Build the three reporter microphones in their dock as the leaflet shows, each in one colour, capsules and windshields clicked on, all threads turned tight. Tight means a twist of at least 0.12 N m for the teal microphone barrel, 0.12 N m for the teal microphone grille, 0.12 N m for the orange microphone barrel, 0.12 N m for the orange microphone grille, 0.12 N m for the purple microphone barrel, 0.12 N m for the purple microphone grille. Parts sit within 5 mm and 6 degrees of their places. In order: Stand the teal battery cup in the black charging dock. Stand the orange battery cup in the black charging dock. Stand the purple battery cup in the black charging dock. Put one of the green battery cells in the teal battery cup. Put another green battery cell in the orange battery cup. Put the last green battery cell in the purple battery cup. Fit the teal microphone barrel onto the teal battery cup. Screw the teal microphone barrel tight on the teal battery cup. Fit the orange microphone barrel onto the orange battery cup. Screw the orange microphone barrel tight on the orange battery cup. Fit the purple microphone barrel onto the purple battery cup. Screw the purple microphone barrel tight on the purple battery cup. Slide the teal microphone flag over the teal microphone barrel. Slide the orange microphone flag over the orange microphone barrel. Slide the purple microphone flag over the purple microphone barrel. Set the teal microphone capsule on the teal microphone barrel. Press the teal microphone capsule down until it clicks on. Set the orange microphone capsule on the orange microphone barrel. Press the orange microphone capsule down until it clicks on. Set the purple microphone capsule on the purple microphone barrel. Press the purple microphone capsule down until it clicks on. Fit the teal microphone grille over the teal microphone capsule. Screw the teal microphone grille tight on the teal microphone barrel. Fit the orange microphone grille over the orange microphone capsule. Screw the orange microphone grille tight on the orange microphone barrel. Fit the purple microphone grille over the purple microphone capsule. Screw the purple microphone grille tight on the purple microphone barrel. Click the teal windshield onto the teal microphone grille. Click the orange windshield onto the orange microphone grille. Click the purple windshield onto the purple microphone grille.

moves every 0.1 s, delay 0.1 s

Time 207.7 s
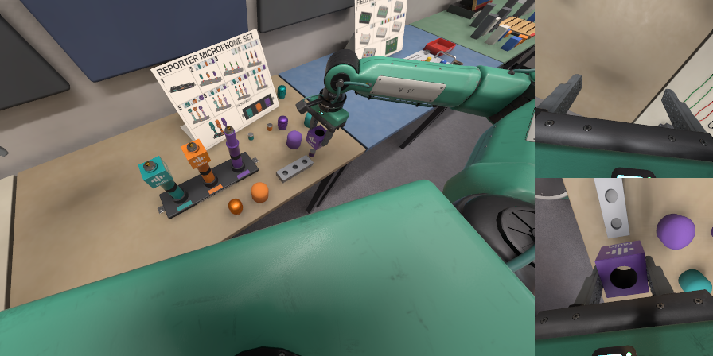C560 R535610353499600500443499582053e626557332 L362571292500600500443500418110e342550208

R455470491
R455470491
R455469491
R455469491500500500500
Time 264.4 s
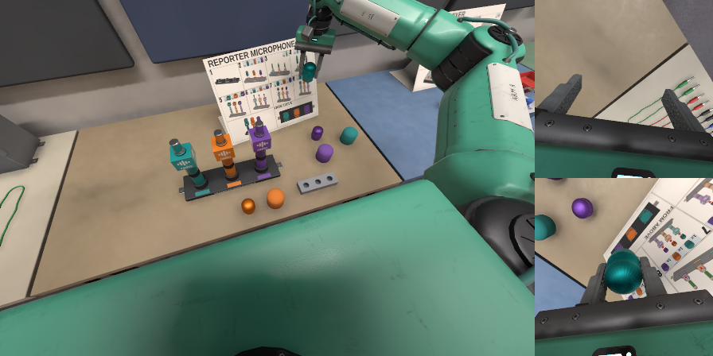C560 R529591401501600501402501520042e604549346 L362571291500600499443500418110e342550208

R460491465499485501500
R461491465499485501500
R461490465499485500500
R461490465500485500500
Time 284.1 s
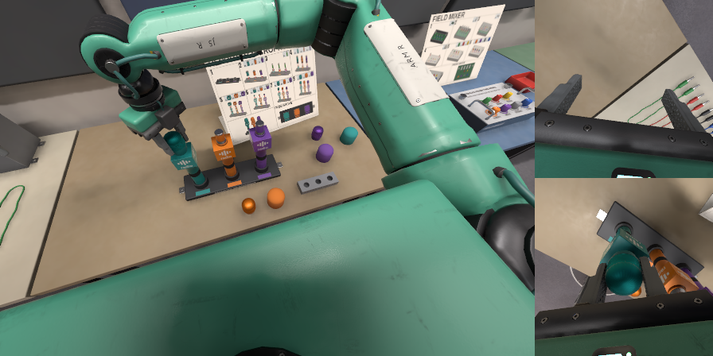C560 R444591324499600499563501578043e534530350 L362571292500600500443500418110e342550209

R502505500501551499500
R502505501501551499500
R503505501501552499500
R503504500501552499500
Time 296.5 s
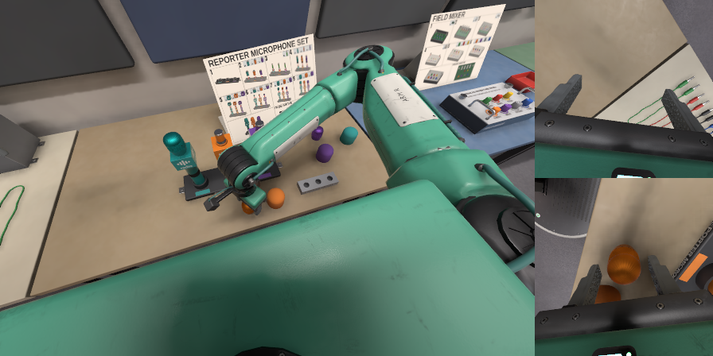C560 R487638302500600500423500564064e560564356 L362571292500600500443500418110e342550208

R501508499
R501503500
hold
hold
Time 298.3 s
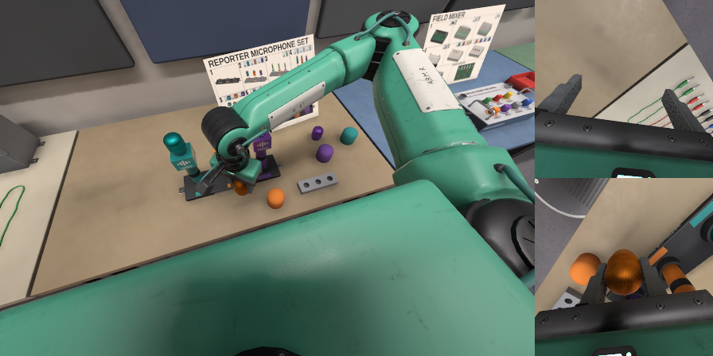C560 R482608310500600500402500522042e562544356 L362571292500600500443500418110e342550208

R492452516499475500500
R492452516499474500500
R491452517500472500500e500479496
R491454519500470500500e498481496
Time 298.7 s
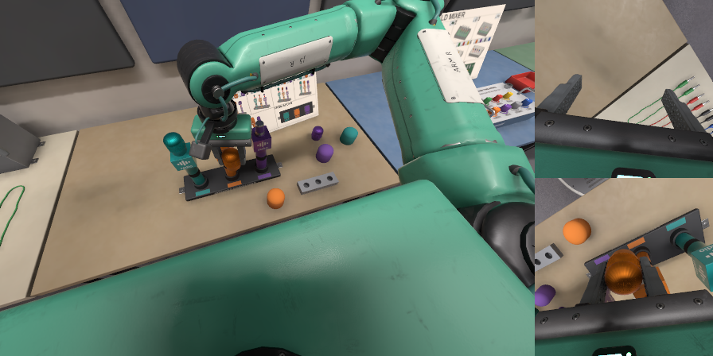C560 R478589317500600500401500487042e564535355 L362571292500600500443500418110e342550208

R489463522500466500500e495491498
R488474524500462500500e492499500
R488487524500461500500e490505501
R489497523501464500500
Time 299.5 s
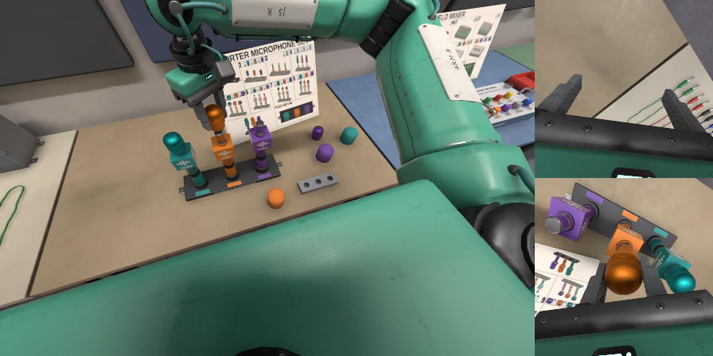C560 R470578333500600500443500418042e559535355 L362571292500600500443500418110e342550208

hold
R500505498
R500511498
R500515499
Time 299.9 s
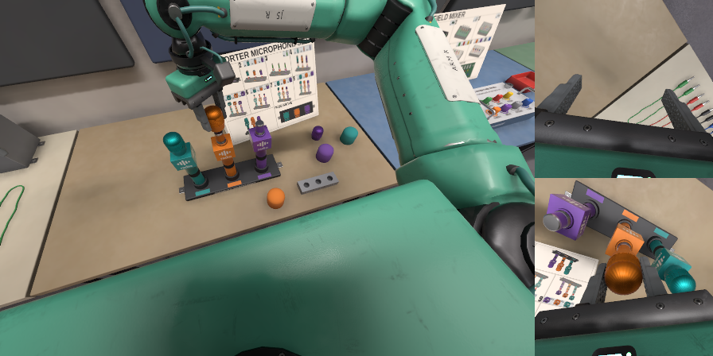C560 R469580333500600500443500418042e559537355 L362571292500600500443500418110e342550208

R501518500
R502519500
R502518499
R501514499
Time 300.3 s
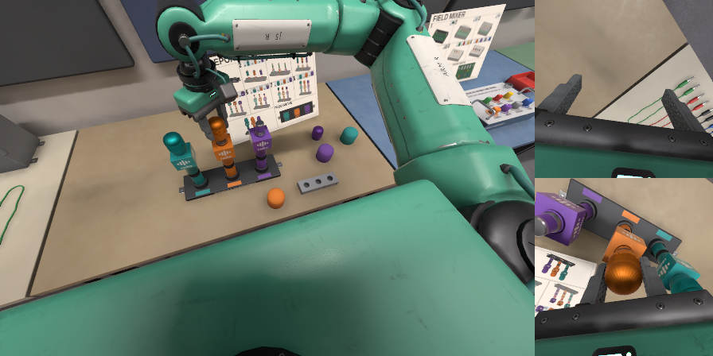C560 R469589333500600500443500418042e559541356 L362571292500600500443500418110e342550208

R501508500
R502504499
hold
R501504500500500500500
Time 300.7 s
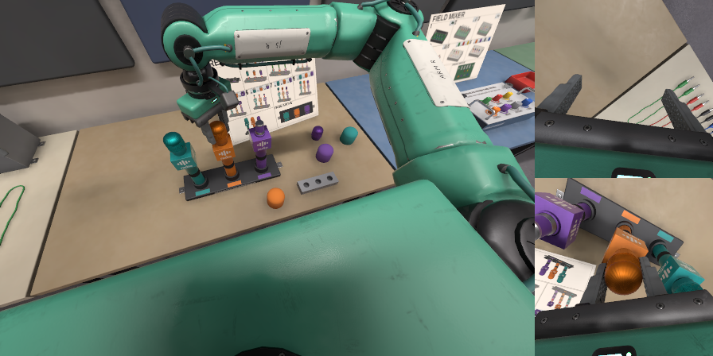C560 R469590333500600500443500418042e559542356 L362571292500600500443500418110e342550208

hold
R501504499
R501504499500501500500
R502505500500507500500
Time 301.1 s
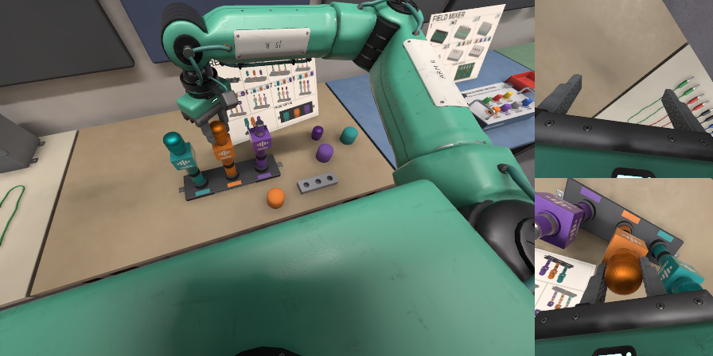C560 R469590333500600500442500418042e559542356 L362571292500600500443500418110e342550208

R502506500500517500500
R502506500501532500500
R502506500501545500500e499494499
R502506500500551500500e501493499
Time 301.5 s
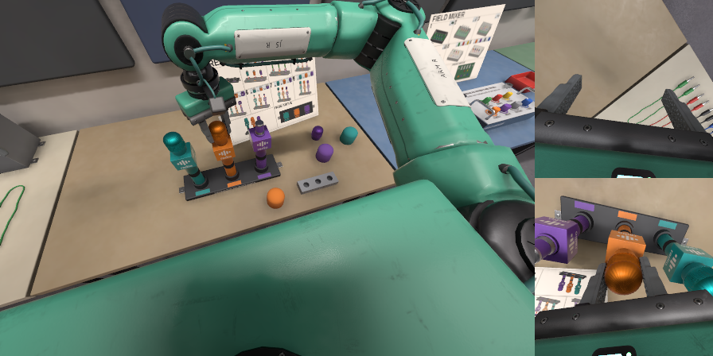C560 R469590333500600500413500451042e559541356 L362571292500600500443500418110e342550209

R502506500500553500500
R502506500501553500500
R502506500501552500500
R502506500501552500500
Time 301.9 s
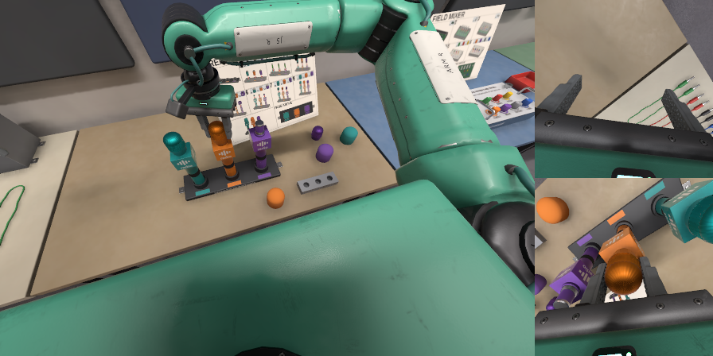C560 R470590333500600500404500527042e560537356 L362571292500600500443500418110e342550209

R502506500501553500500
R502506500501553501500e501494499
R502505500501553501500e500491498
R502505500500553500500e499492498
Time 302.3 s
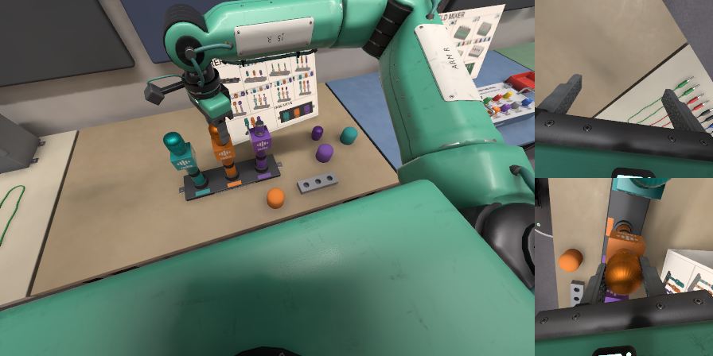C560 R470590333500600500461500592042e560534355 L362571292500600500443500418110e342550209

R502505500501553500500
R502505499501552500500
R502505500501552501500
R502505500501553500500
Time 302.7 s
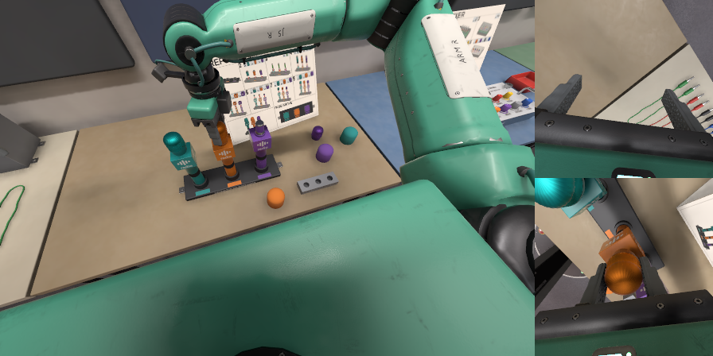C560 R470590333500600500537501593042e561530354 L362571292500600500443500418110e342550209

R501505500501553500500
R501505500501553500500e498489497
R501505500501553500500
R501505500501552500500
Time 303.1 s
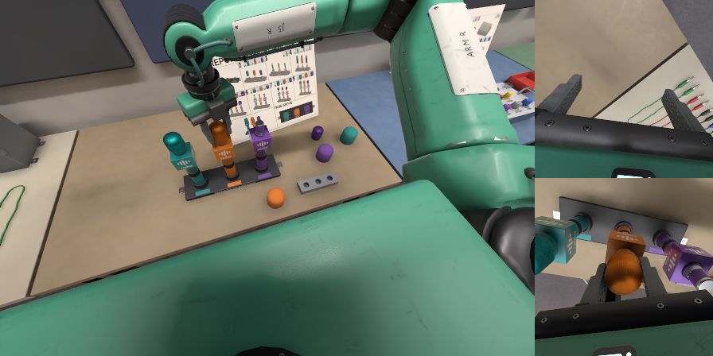C560 R470590332500600499588501547042e561525353 L362571292500600500443500418110e342550209

R501505500501552500500
R501505500501553500500
R501505501501553500500
R501505501501553500500e496486495
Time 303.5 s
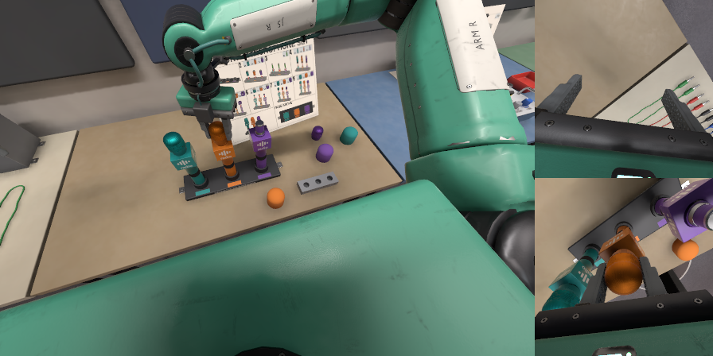C560 R469590332500600500596500471042e560521351 L362571292500600500443500418110e342550209

R501504501501550500500
R501504501501538500500
R501504501500525500510
R501504501500513500500
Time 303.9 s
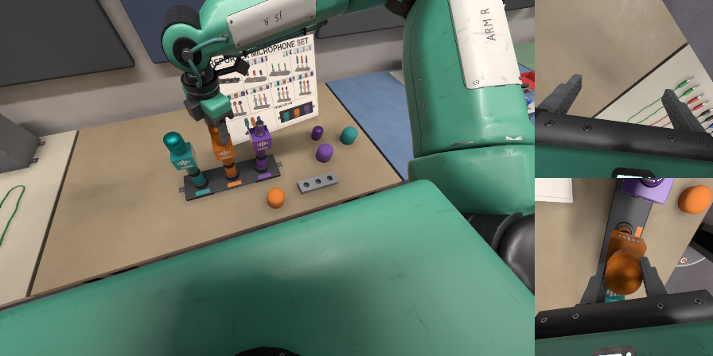C560 R469591333500600500565500424052e559516349 L362571292500600500443500418110e342550209

hold
hold
R502498498501496501500
R502499498501478500500
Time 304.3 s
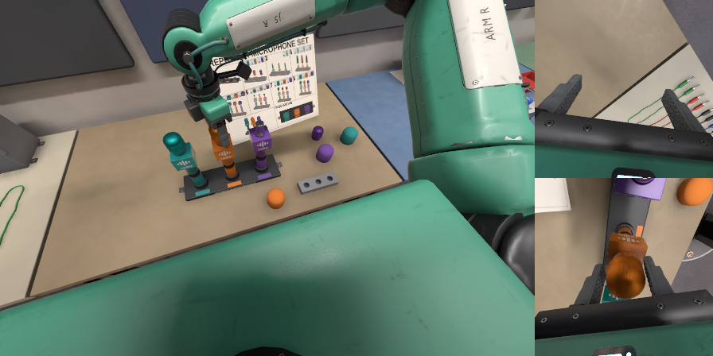C560 R469592332500600501567501426052e559516349 L362571292500600500443500418110e342550208

R501499499500459500500
R501499500499450500500
R502499500500448500500
R502499499500448500500
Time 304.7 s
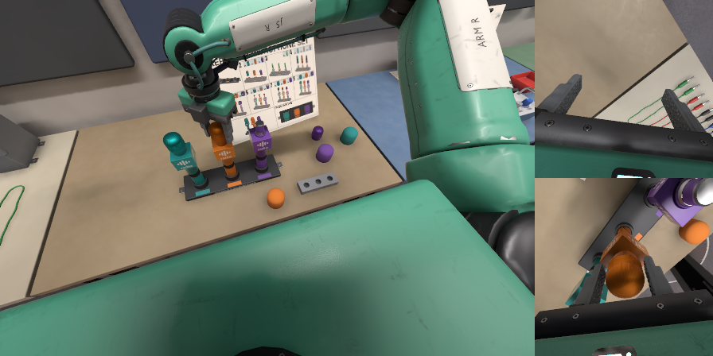C560 R470591332500600500598500482052e560522351 L362571292500600500443500418110e342550208

R501499499500448499500e499511504
R501499499500448499500
R501499499500448500500
R501499500500448500500
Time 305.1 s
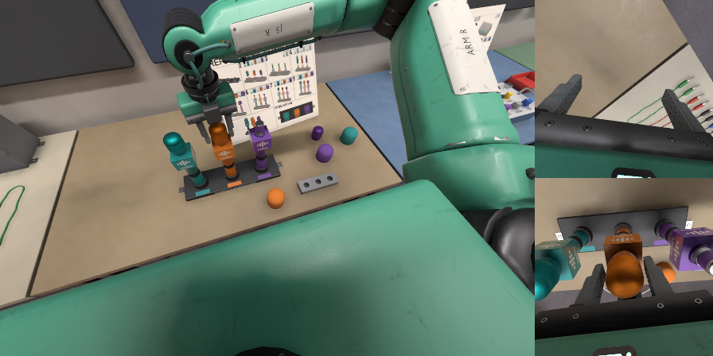C560 R470591332500600500582500557052e560527353 L362571292500600500443500418110e343550208

R502499500500449500500e499508502
R501498499500449500500
R501498499500448500500
R502499499499448500500
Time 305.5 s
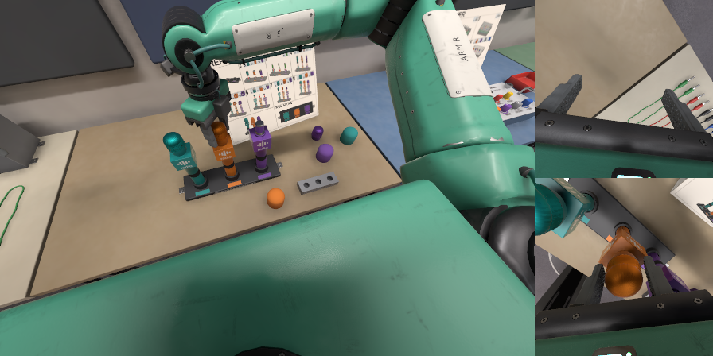C560 R470591333500600501508499600052e560531354 L362571292500600500443500418110e342550208

R502499499499448499500
R501499499500448500500e498509502
R501499499500448500500
R501499499500448500500
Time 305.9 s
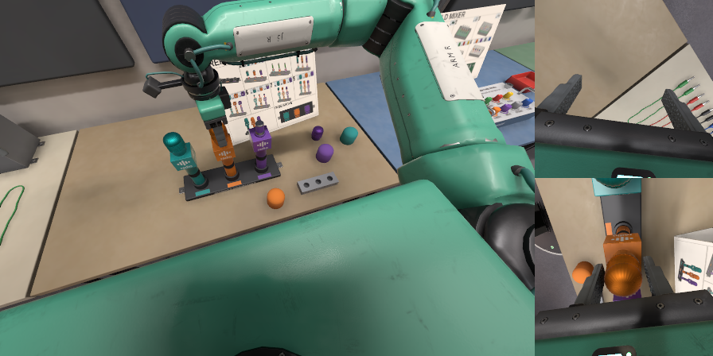C560 R470591332500600500442500582052e560535355 L362571292500600500443500418110e342550208

R501498500500448500500
R502498500500448500500e499506501
R502499499500448499500
R501499499500449499500
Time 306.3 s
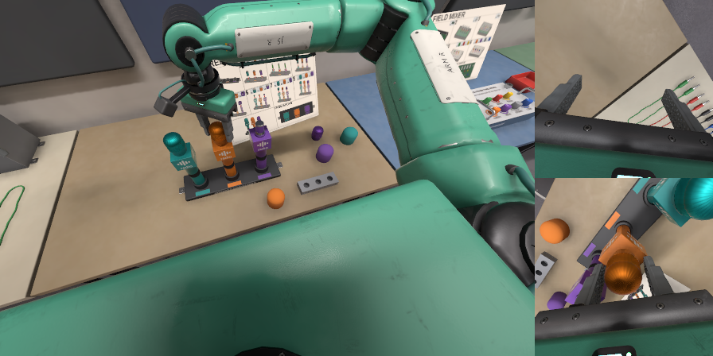C560 R470590333500600501401500516052e560538355 L362571292500600500443500418110e342550208

R501499499499449500500
R501499499499448500500
R502499500500450500500e497504500
R501498499500462500500
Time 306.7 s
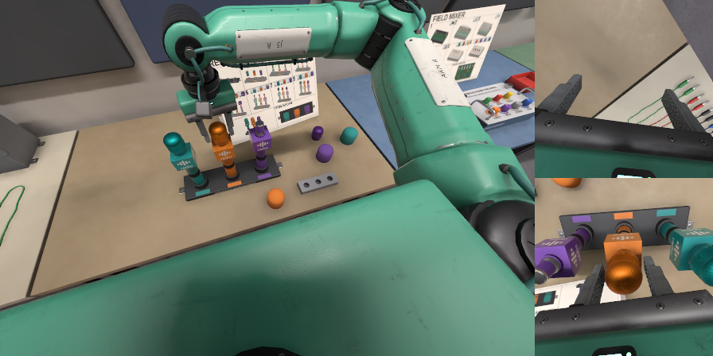C560 R470590333500600500418500443052e560542356 L362571292500600499443500418110e342550208

R501498499500476500500
R501499499500489500500
R502500499500497500500
hold
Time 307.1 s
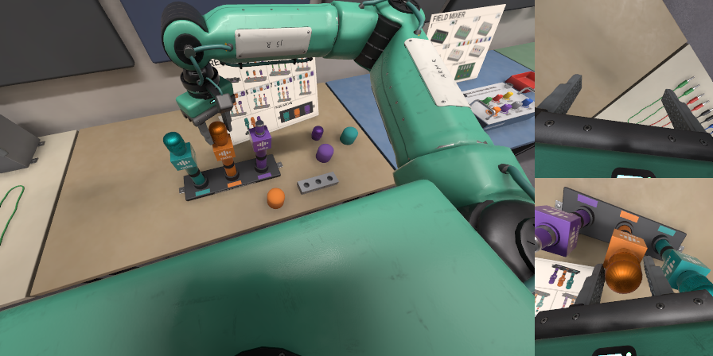C560 R470590333500600500433500426052e560542356 L362571292500600500443500418110e342550208

hold
R501499499500500500480
hold
hold
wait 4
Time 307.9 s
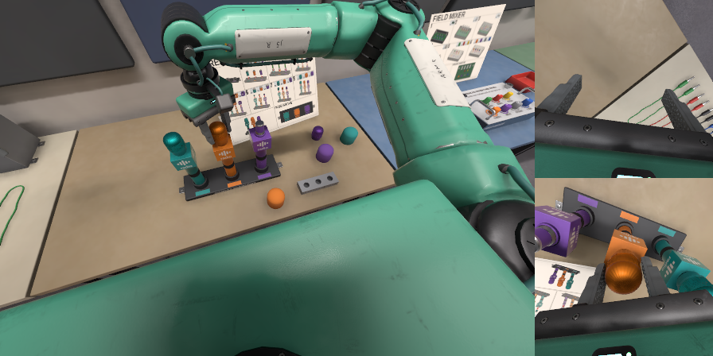C560 R470590333500600500433500426043e560542356 L362571292500600500443500418110e342550208

hold
R501500500500501500500
R501503500500508500500
R501505499501518500500
R502506500501533500500
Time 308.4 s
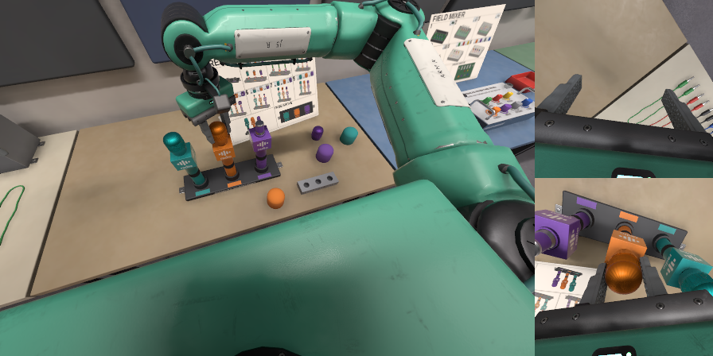C560 R470590333500600500423500436043e559542356 L362571292500600500443500418110e342550208

R502506500500547500500
R501506500501554500500
R501506500501556500500e500493499
R502506500501556501500
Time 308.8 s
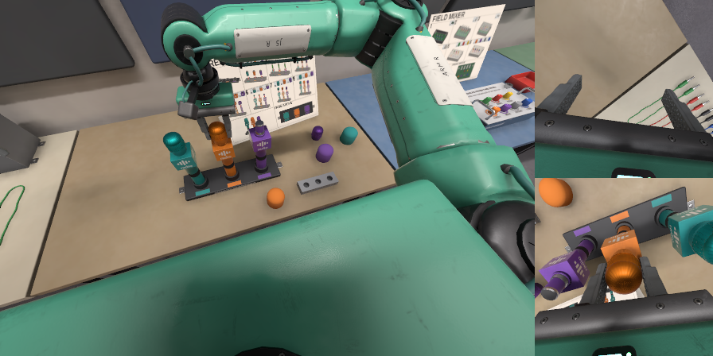C560 R469590333500600500400500506043e560539356 L362571292500600500443500418110e342550208

R502506500501556500500
R501506500501556500500
R501506500501556500500
R502506500501555500500
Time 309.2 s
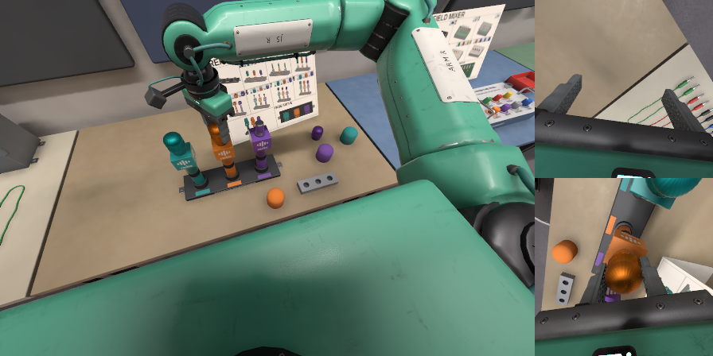C560 R469590333500600500438500578043e560536355 L362571292500600500443500418110e342550209

R502506501501555500500e500490498
R502505501501556500500e500490498
R502505500501556500500e499492498
R502505500501556500500
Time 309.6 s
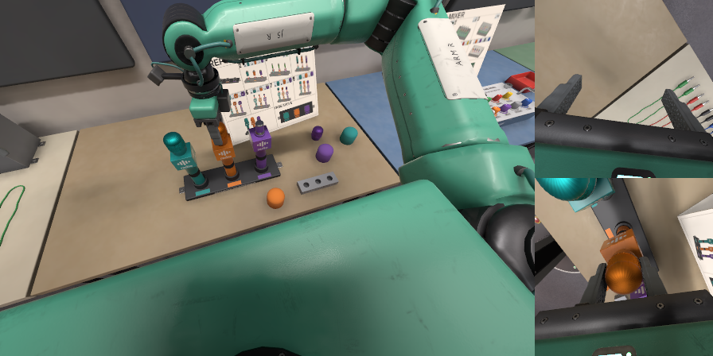C560 R470590333500600500526501596043e560531354 L362571292500600500443500418110e342550209

R502505501501556500500
R502505501501556500500
R502505501501556500500
R501505501501555500500
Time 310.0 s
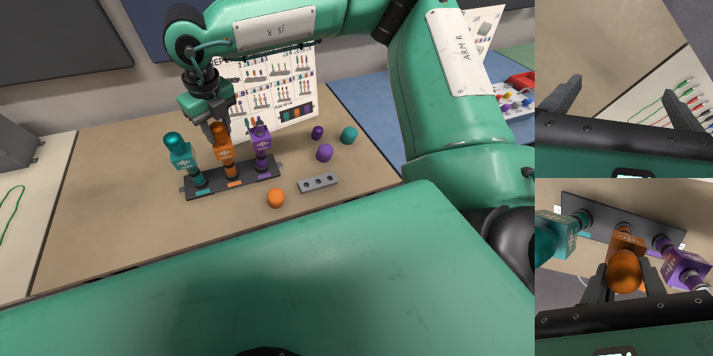C560 R470590333499600499584501554043e561528353 L362571292500600500443500418110e342550209

R501505501501555500500e497487496
R502505501501556500500
R502505500501556500500
R502505500501556500500
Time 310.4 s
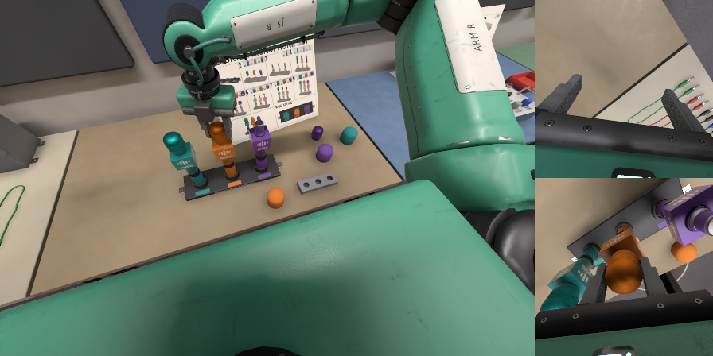C560 R470590333499600500593500464043e560522351 L362571292500600500443500418110e342550209

R502505501501553500500
R502505501501540500500
R502504501501525500510
R502504501501513500500
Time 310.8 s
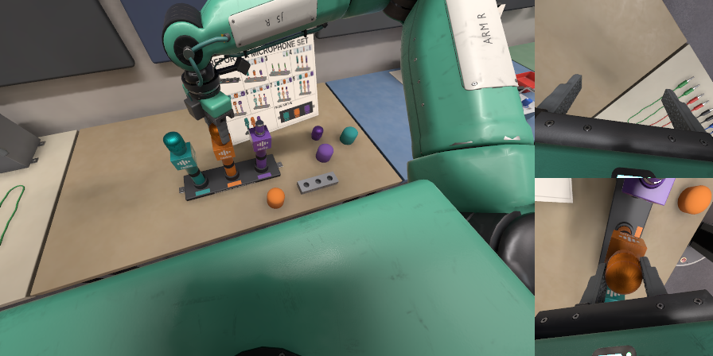C560 R470590333500600500565500424049e560518350 L362571292500600500443500418110e342550209

hold
hold
R501499498500496500500
R501499499500478500500
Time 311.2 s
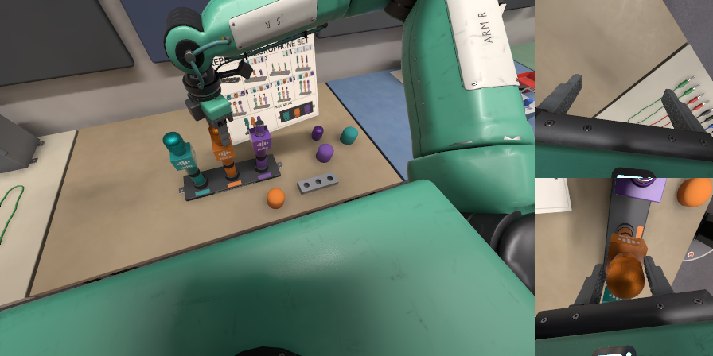C560 R470591333500600500567500426053e560518350 L362571292500600500443500418110e342550208

R501499500500459500500
R502499500500450500500e500511504
R501499499500448500500
R501499499500448500500
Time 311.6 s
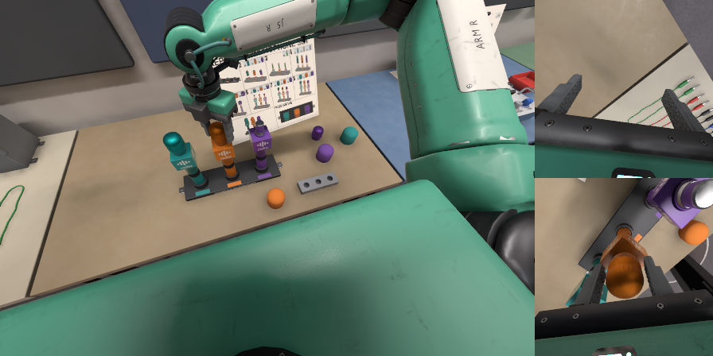C560 R470591333500600500598500482053e560523351 L362571292500600500443500418110e342550208

R501499499500448500500
R502499499500448500500
R501499499500448500500e499509503
R501499499500448499500
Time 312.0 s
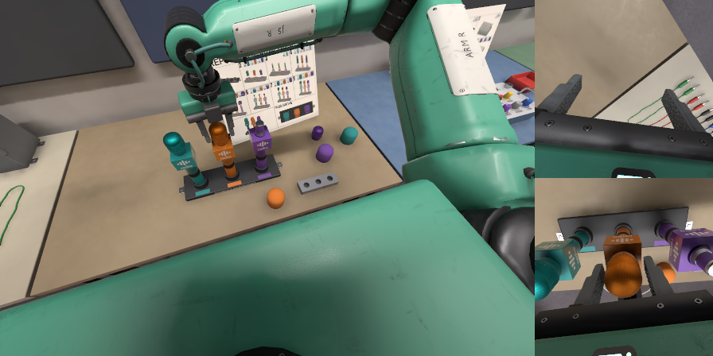C560 R470591333500600500576500565053e561528353 L362571292500600500443500418110e342550208

R501499499500448499500
R501500499500449500500
R502499499500449500500
R502499499499448500500
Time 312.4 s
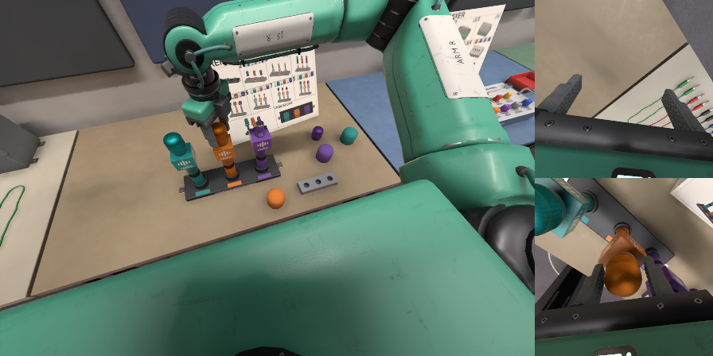C560 R470591333500600501518499598053e560533354 L362571292500600500443500418110e342550208

R501499499499448500500e498507501
R501499499500448500500
R501498499500448500500
R501499499500448500500
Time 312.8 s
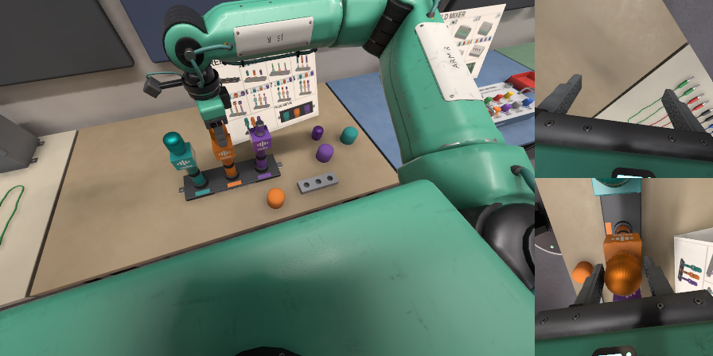C560 R470590333500600500442500582053e560536355 L362571292500600500443500418110e342550208

R501499500500448500500
R502499499500448500500
R502499499500449499500e498505501
R501499499500449499500
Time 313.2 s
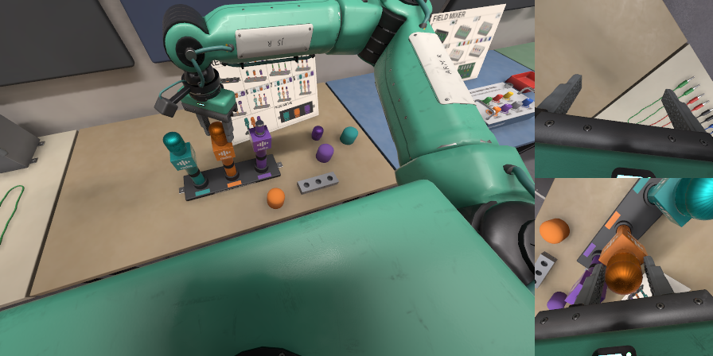C560 R470590333500600501400500507053e560539355 L362571292500600500443500418110e342550208

R501499499499448500500
R501499499499448500500
R501499500500450500500
R501499499500462500500e498501500
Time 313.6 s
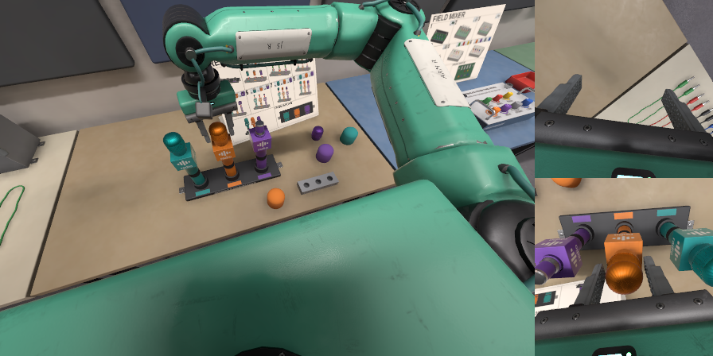C560 R470590333499600500418500443053e560543356 L362571292500600500443500418110e342550208

R501499499500476500500
R501499499500489500500
R502499499500497500500
hold
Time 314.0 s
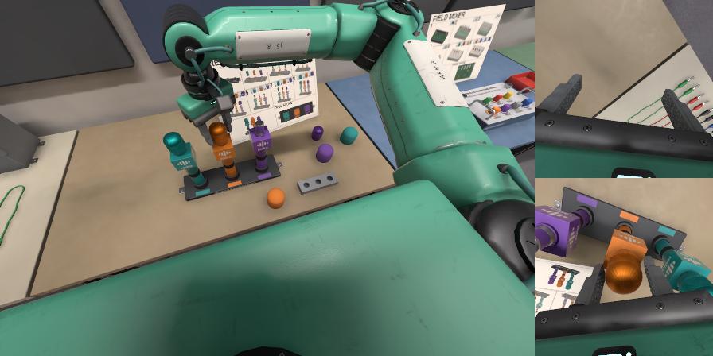C560 R470590333500600500433500426053e560543356 L362571292500600500443500418110e342550208

hold
R501500499500500500480
hold
hold
hold
